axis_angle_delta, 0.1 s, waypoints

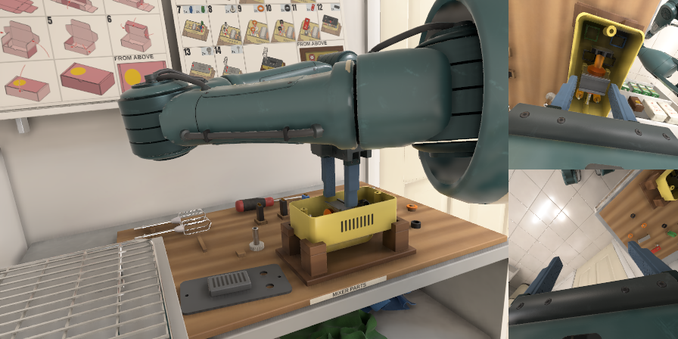R 415 -27 1236, 0 0 -100, 0 100 0, 110. L 324 314 1007, -1 1 -100, -86 -52 0, 53. Base. Camera -270 352 1213, 95 18 -25, 16 -98 -9

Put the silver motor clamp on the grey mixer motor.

right position: 0.0 0.0 0.0
left position: 5.2 -2.9 1.9; rotation: -0.01 -0.01 1.00 17.1; gripper: 6.9
base: 0.0 0.0 0.0
